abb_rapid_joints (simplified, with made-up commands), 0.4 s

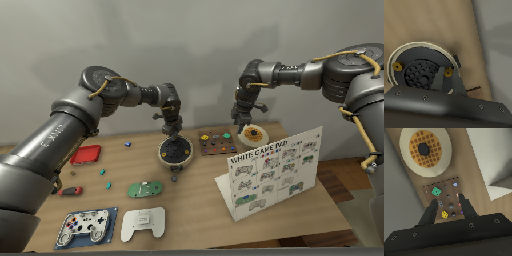R joints 100 21 -120 78 -66 12 55, 624 -249 156, 0 0 -100, -100 -5 0, 50. L joints 92 -1 -131 61 -52 20 -141, 635 71 77, 0 0 -100, 86 -51 0, 19. Torso joints 803. Base. Camera 156 -29 700, 65 1 -76, -1 -100 -2
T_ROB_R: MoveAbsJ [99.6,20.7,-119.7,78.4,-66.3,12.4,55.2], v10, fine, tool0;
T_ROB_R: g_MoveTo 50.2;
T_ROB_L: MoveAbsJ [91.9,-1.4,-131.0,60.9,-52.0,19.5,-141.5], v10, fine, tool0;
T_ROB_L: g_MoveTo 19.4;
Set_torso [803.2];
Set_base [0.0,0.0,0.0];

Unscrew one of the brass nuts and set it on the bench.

T_ROB_R: MoveAbsJ [99.6,20.8,-119.7,78.7,-66.4,12.3,55.3], v10, fine, tool0;
T_ROB_L: MoveAbsJ [86.4,1.1,-115.9,56.3,-64.7,10.5,-95.5], v200, fine, tool0;
T_ROB_L: g_MoveTo 0.0;
Set_base [0.0,-0.2,0.0];
